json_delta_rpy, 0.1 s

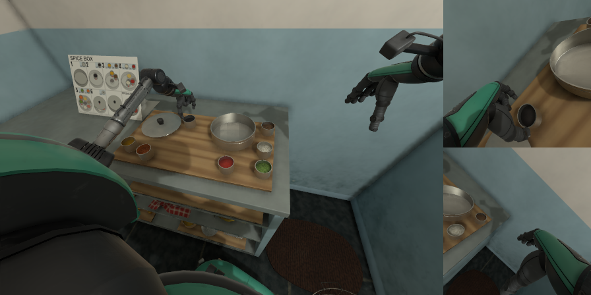R 581 -80 256, 0 0 -100, 91 42 0, 96, tips 15 -12 123, 21 106 124, 4 106 125, -13 107 122, -28 104 102. L 561 505 93, 0 1 -100, -100 1 0, 46, tips 15 -5 124, 15 -88 126, 6 -44 74, -10 -40 66, -22 -39 59. Base. Camera 113 42 505, 57 38 -73, 50 -86 -5

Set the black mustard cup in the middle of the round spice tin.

{"left": {"position": {"x": -0.2, "y": 0.6, "z": -9.5}, "grip": 0.48}}
